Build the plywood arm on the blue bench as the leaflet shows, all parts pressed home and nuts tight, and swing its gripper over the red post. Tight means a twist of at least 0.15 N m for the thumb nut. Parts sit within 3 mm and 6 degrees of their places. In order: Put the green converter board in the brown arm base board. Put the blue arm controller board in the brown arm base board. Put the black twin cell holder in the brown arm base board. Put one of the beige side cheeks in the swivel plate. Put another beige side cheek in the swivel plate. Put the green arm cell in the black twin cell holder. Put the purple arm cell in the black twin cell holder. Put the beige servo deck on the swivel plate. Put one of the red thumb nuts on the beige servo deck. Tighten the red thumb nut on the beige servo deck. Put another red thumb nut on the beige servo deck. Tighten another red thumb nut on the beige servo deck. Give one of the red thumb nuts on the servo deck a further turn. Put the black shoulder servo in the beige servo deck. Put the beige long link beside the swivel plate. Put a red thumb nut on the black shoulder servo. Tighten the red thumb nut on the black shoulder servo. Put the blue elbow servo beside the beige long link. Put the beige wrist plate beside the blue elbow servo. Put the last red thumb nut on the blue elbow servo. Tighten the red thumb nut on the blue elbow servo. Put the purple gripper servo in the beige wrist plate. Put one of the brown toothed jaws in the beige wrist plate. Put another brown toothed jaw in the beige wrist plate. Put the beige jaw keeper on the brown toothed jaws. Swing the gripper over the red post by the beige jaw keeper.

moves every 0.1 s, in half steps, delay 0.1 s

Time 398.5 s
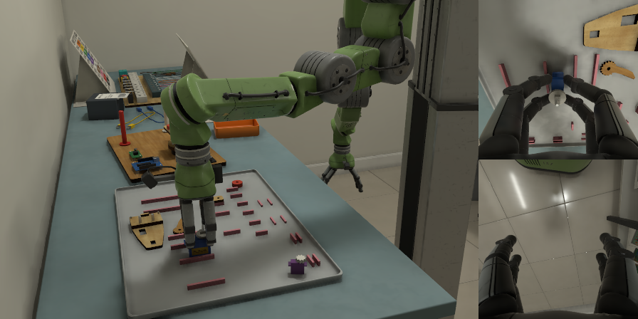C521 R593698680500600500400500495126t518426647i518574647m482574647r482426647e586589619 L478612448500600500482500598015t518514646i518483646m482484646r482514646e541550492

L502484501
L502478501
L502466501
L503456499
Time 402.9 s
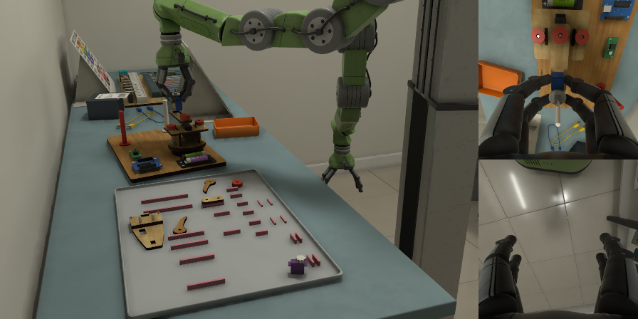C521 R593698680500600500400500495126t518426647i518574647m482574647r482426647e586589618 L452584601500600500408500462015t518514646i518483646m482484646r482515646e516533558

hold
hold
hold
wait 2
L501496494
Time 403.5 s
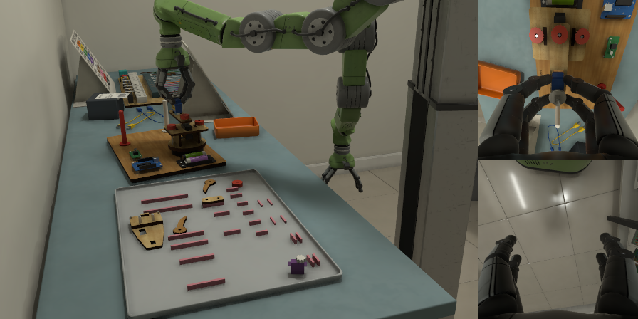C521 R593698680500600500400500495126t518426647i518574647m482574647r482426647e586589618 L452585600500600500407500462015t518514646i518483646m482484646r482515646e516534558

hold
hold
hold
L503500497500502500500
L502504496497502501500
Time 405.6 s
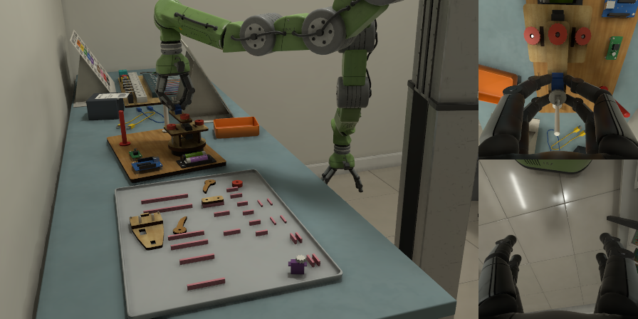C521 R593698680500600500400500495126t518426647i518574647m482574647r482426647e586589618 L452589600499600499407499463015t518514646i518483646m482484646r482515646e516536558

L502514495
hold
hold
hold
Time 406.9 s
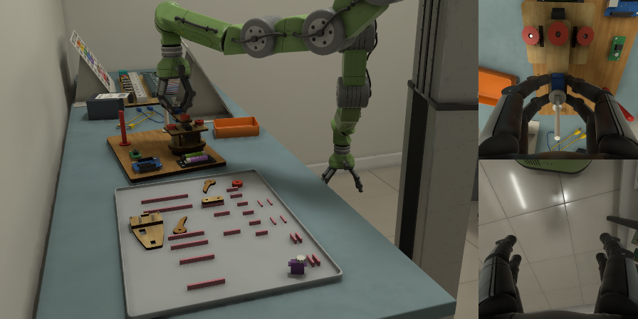C521 R593698680500600500400500495126t518426647i518574647m482574647r482426647e586589618 L452591600499600499407499463019t518516647i518481647m482482646r482517647e516537558

L504470495i500498500m500495500
L506480487t500503500m500497500
L510490478m500501500
L511496476m500502500
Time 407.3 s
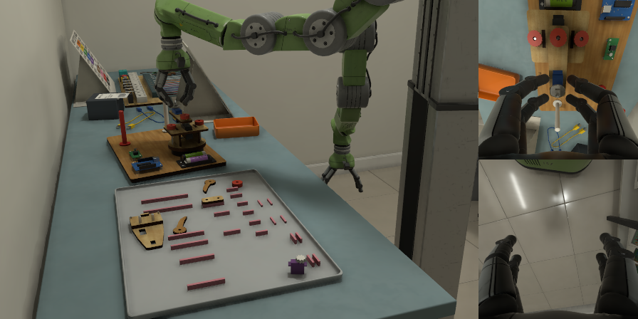C521 R593698680500600500400500495126t518426647i518574647m482574647r482426647e586589618 L453586599499600499407499463027t518521647i518478647m482476647r482522647e517535557

L509498480
L508498488
hold
hold
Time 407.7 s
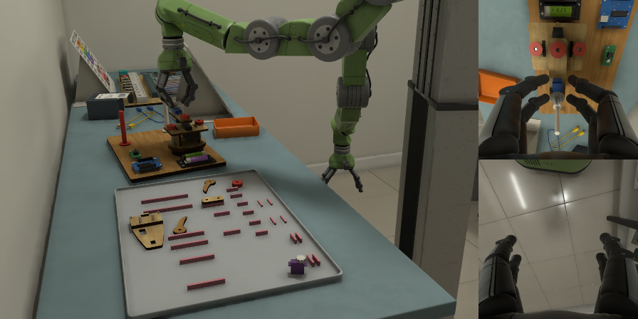C521 R593698680500600500400500495126t518426647i518574647m482574647r482426647e586589618 L454585595499600499407499463028t518522647i518478647m482478646r482522647e518538555

hold
hold
hold
Lt500495500i500505500m500505500r500495500
hold
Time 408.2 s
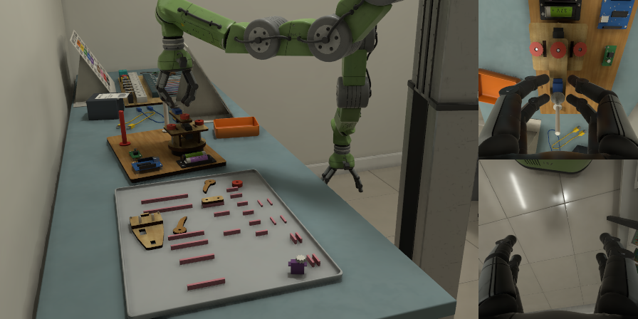C521 R593698680500600500400500495126t518426647i518574647m482574647r482426647e586589618 L454585595499600499407499463028t518522647i518478647m482478646r482522647e518538555

Lt500495500i500505500m500505500r500495500
Lt500495500i500505500m500505500r500494500
Lt500495500i500505500m500505500r500495500
Lt500495500i500505500m500505500r500494500
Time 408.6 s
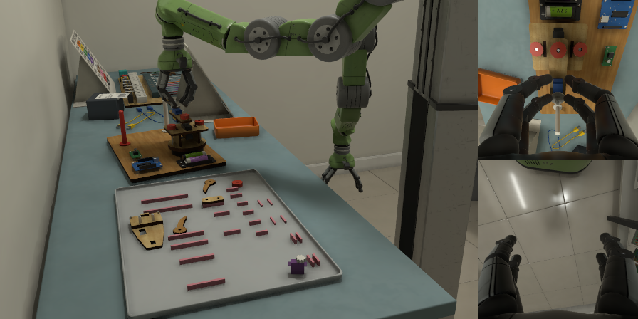C521 R593698680500600500400500495126t518426647i518574647m482574647r482426647e586589618 L454585595499600499407499463016t518516647i518483647m482484647r482517647e518538555

Lt500495500i500505500m500505500r500494500
Lt500495500i500505500m500505500r500494500
Lt500495500i500505500m500505500r500494500
Lt500495500i500505500m500505500r500494500
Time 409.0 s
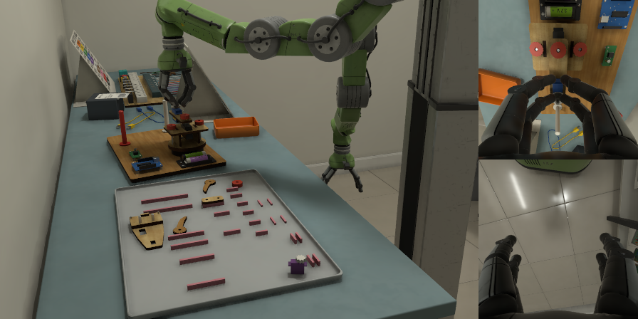C521 R593698680500600500400500495126t518426647i518574647m482574647r482426647e586589618 L454585595499600499407499463004t518509647i518489647m482489647r482510647e518538555

Lt500496500i500505500m500505500
Lt500496499i500505498m500505498r500494498
Lt500492496i500512495m500512495r500488494
Lt500495498i500506497m500506497r500493497
L501500498i500507497m500506497r500493497
L501504498
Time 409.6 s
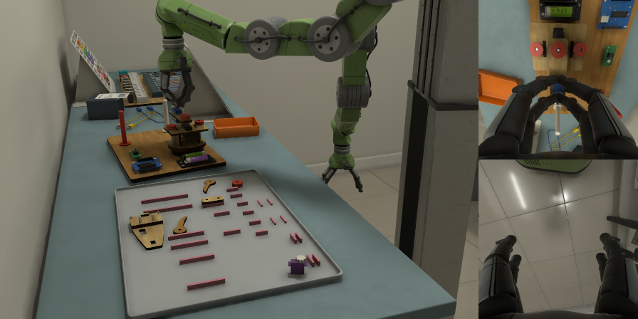C521 R593698680500600500400500495126t518426647i518574647m482574647r482426647e586589618 L454585595499600499407499463000t518505647i518493647m482493647r482505647e518538555

L502508496
L502510496t500496498i500506498m500506498r500494497
L502510496
L503510497
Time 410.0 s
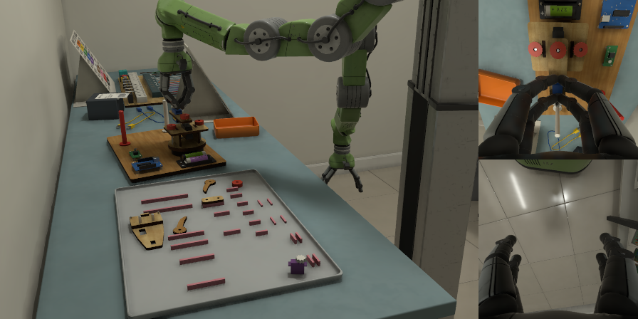C521 R593698680500600500400500495126t518426647i518574647m482574647r482426647e586589618 L454587595499600499407499463000t518505647i518493647m482493647r482505647e518539555

L503510497t500497498m500505498
L503510499i500506497r500495498
L503504499i500505497
L503492499r500495498
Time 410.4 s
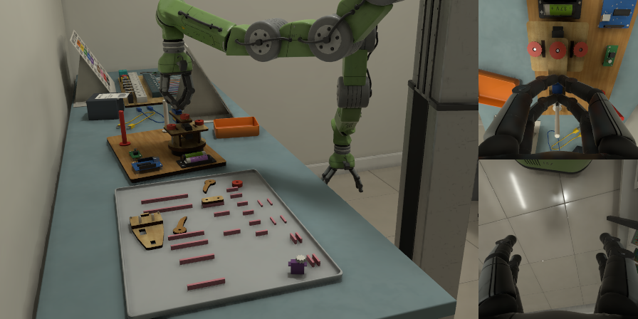C521 R593698680500600500400500495126t518426647i518574647m482574647r482426647e586589619 L454587595499600500407499463000t518506647i518493647m482493646r482505646e518539555

L503474499
L503454499
L503454497
Lm500504498r500495498
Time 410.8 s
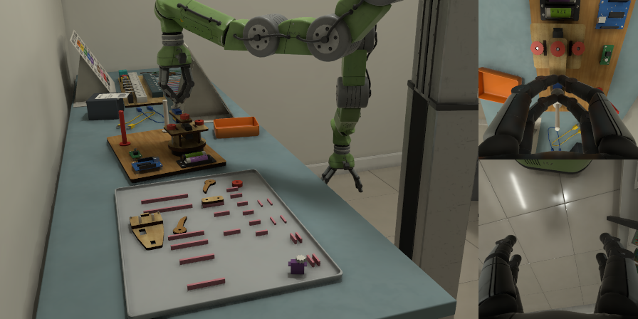C521 R593698680500600500400500495126t518426647i518574647m482574647r482426647e586589618 L454581596499600499407499463000t518505646i518493646m482493646r482505647e518536555

Lt500497498
L501498498
Li500504498
Lt500497499r500496498
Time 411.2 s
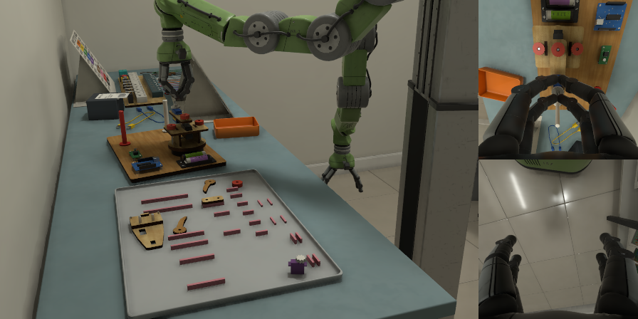C521 R593698680500600500400500495126t518426647i518574647m482574647r482426647e586589618 L454580595499600499407499463000t518506646i518493646m482493646r482505647e518534555

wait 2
Lt500500499i500502499m500502499r500498498
Lt500509500i500493500m500493500r500508500
Lt500518500i500483500m500483500r500518500
Lt500520501i500481501m500480501r500521501
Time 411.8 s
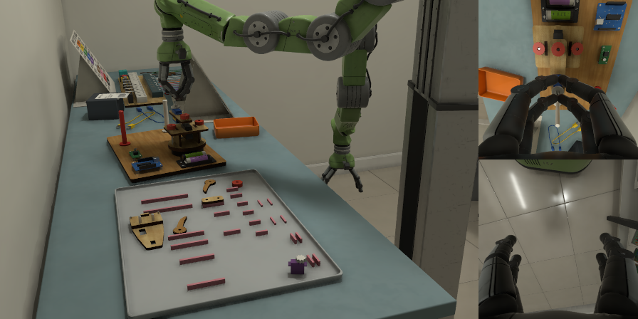C521 R593698680500600500400500495126t518426647i518574647m482574647r482426647e586589618 L454580595499600499407499463000t518508646i518492646m482492646r482507646e518534555

Lt500513501m500485501
Lt500505500m500493500r500508500
Li500498500r500502500
hold
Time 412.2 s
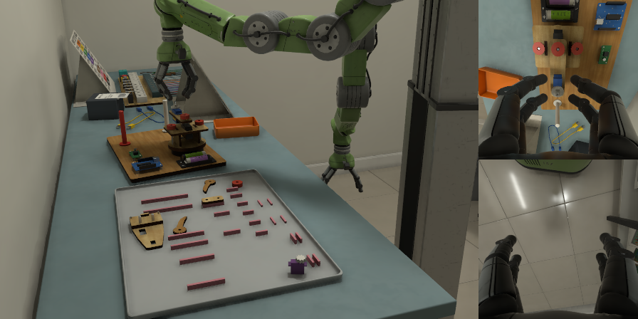C521 R593698680500600500400500495126t518426647i518574647m482574647r482426647e586589618 L454580596499600499407499463036t518526647i518474647m482474647r482526647e518534555

Lr500499500
Lm500501500
Lt500499500
Li500501500r500499500
Lm500501500
L501498478t500506500i500494500m500494500r500506500
L499498449t500512500i500488500m500488500r500512500
L498498416500502500500t500517500i500483500m500483500r500517500
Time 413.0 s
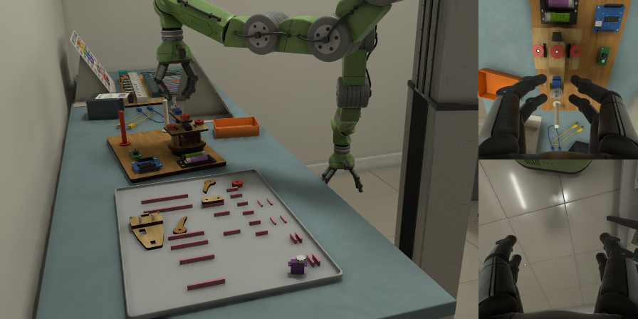C521 R593698680500600500400500495126t518426647i518574647m482574647r482426647e586589618 L454580593499600499407499463040t518528647i518472647m482472646r482528647e518535554

L496498391
L496498378500502500500
L496498376
L496498378498502499500
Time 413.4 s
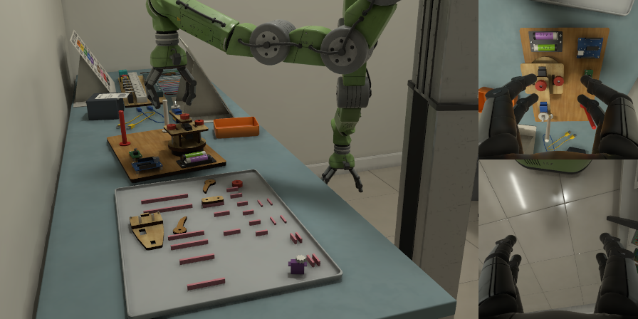C521 R593698680500600500400500495126t518426647i518574647m482574647r482426647e586589618 L453579570498600500407498464069t518543647i518458647m482458646r482542647e521539543

L494498377
L494498377499502497500
L492500376
L492498376498502499500
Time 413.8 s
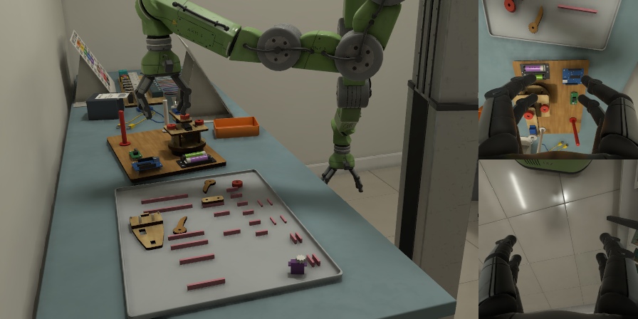C521 R593698680500600500400500495126t518426647i518574647m482574647r482426647e586589619 L451579545499600500406499465069t518543647i518457647m482457646r482543647e523540530

L492498376
L494498377498502499500
L495498379e498488451
L497496378497502501500e498486451
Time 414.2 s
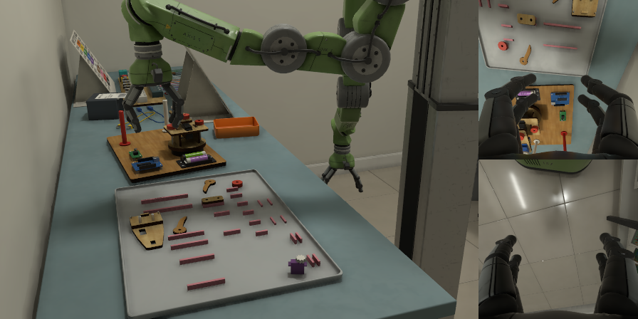C521 R593698680500600500400500495126t518426647i518574647m482574647r482426647e586589619 L449579519500600499406499467069t518543646i518457647m482457646r482543647e524539519

L499498379e496488450
L497500378
L497502378500502500500
L497524394
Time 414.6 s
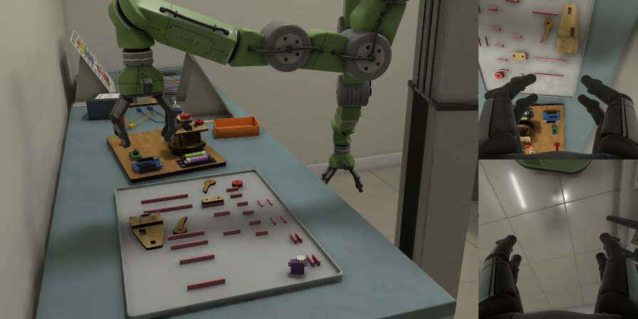C521 R593698680500600500400500495126t518426647i518574647m482574647r482426647e586588619 L448579493499600499405499468070t518543646i518457647m482457646r482543647e523536508

L497560418497502501500
L499592449
L501612478
L503604499
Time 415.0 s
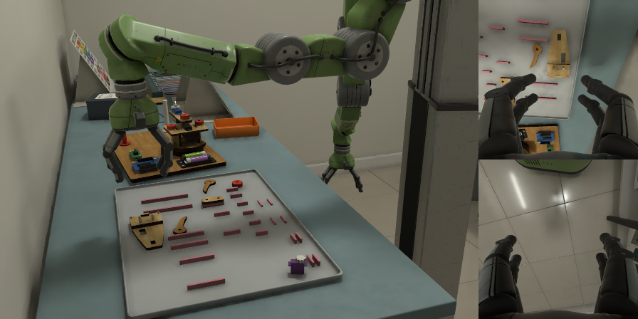C521 R593698680500600500400500495126t518426647i518574647m482574647r482426647e586588619 L448593477500600499405500469070t518543646i518457647m482457646r482543647e521541500

L503578503
L503546503
L503520503
hold
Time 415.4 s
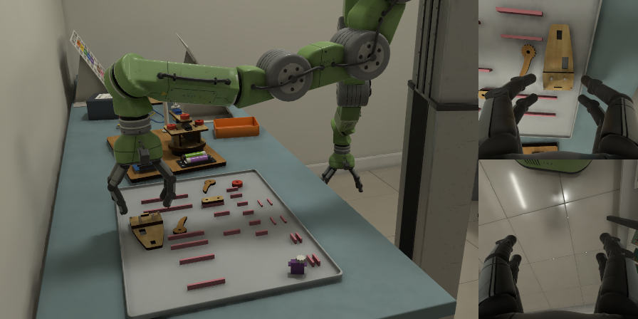C521 R593698680500600500400500495126t518426647i518574647m482574647r482426647e586588619 L448608477500600498405499469070t518543646i518457647m482457646r482543647e522549500

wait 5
L502498501
hold
hold
Re499514488 L502510501502500501500e499514497
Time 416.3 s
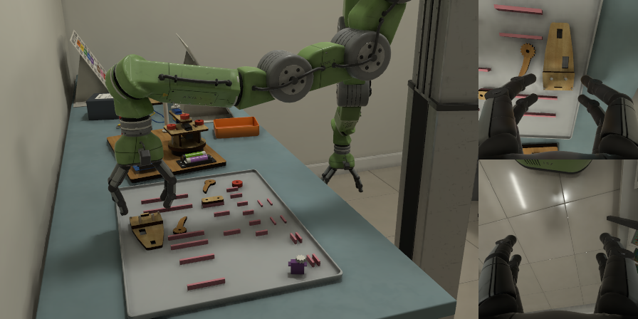C521 R593698680500600500400500495126t518426647i518574647m482574647r482426647e586588619 L448608478499600498405499469070t518543646i518457647m482457646r482543647e522550500

L502522501504500502500
L502530501
L500526500502500501500
L502526501
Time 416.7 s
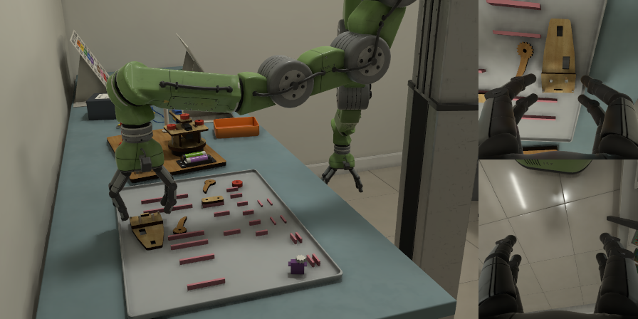C521 R593698680500600500400500495126t518426647i518574647m482574647r482426647e586590618 L448612478499600500405499469070t518543646i518457647m482457646r482543647e522553500

L503520499
L503516499
L503512499
hold
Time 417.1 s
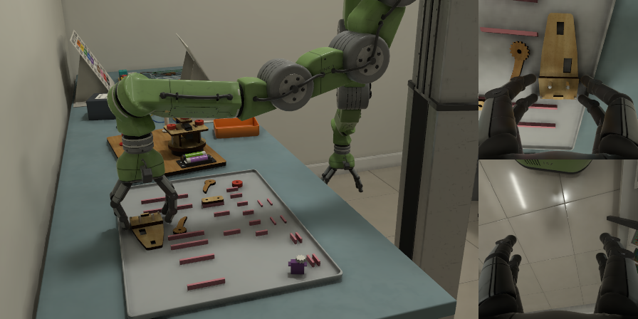C521 R593698680500600500400500495126t518426647i518574647m482574647r482426647e586590618 L448617478499600500405499469070t518543646i518457647m482457646r482543647e522555500

L500500500
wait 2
Lt500497500i500503500m500503500r500497500
Lt500491500i500508500m500509500r500492500
Lt500498500i500502500m500502500r500498500
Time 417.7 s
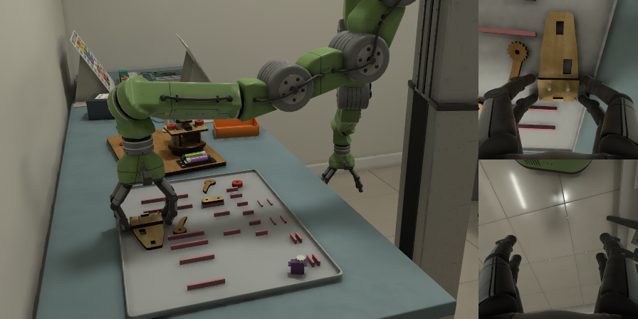C521 R593698680500600500400500495126t518426647i518574647m482574647r482426647e586590618 L448618478499600500405499469070t518543647i518457647m482457646r482543647e522555500

Lt500494499i500510499m500509499r500491499
Lt500490498i500516497m500516497r500485497
Lt500486498i500522496m500522496r500479496
Lt500487498i500520497
Li500519497m500520497
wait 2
L503494499
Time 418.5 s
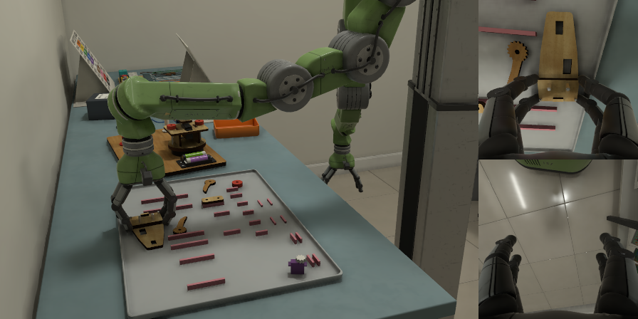C521 R593698680500600500400500495126t518426647i518574647m482574647r482426647e586590618 L448618478499600500405499469059t518537646i518462646m482463646r482537646e522555500

L503490499
L502486501
L502478501
L502460501
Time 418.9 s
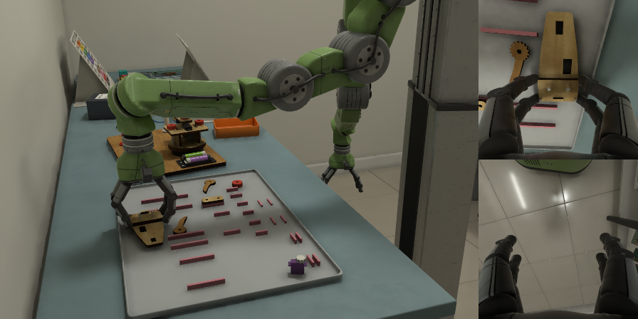C521 R593698680500600500400500495126t518426647i518574647m482574647r482426647e586590618 L448616478499600500405499469059t518537646i518462646m482463646r482537646e522555500

L502440501
L502432501
L502434501
L502442501
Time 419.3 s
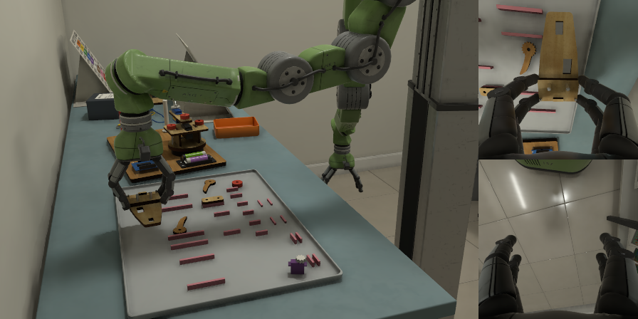C521 R593698680500600500400500495126t518426647i518574647m482574647r482426647e586590618 L448604478498600500405498469059t518537646i518462646m482463646r482537646e522551500

L500452500
L501472498
hold
hold
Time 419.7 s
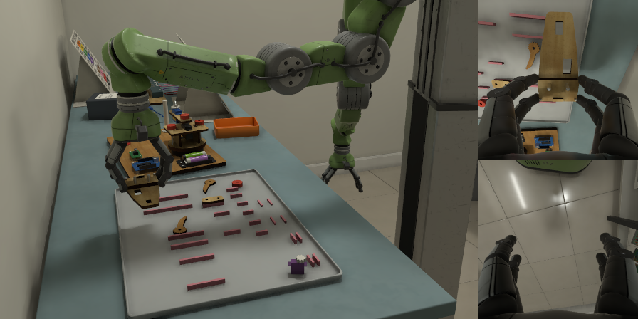C521 R593698680500600500400500495126t518426647i518574647m482574647r482426647e586590618 L448596478499600500405499469059t518537646i518463646m482463646r482537646e521546500

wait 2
B501497500
B502489500
B504476500
B506464500
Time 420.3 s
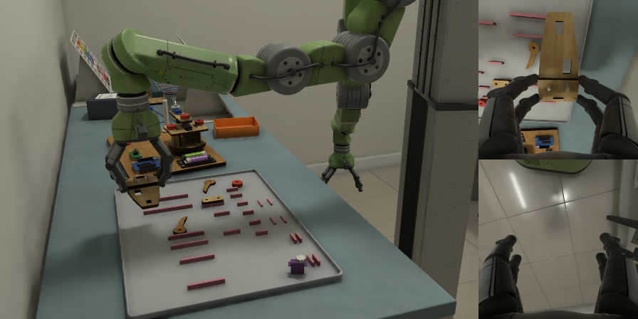C521 R593697681500600500400500495126t518426647i518574647m482574647r482426647e585590620 L447596479499600501405499469059t518537646i518463646m482463646r482537646e521546501

B508453500
B509445499
B510440499
B510439500
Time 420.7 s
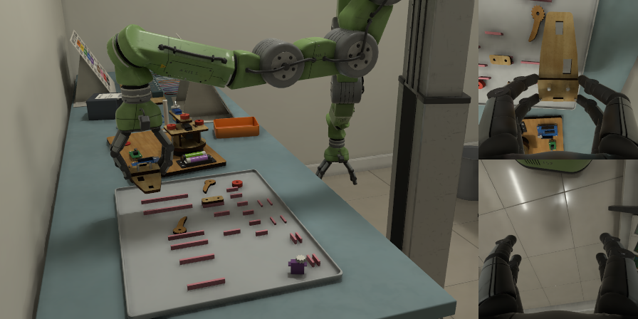C521 R591698700500600500400500495126t518426647i518574647m482574647r482426647e584590639 L446596499499600500405499469059t518537646i518463646m482463646r482537646e519546520

B510439500
L503500497 B510443500
B509450499
B507459500
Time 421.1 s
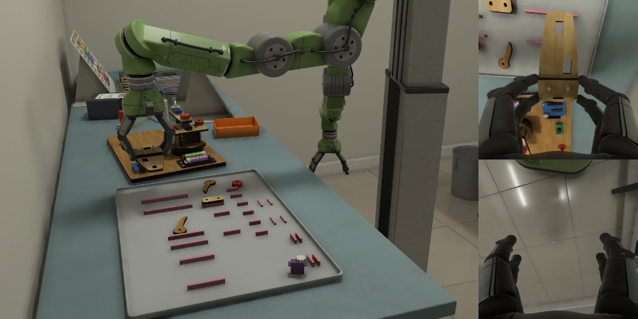C521 R589698726500600500400500495126t518426647i518574647m482574647r482426647e582590664 L443596525499600500405499469059t518537646i518463646m482463646r482537646e517546546

B505470500
B503482500
hold
hold
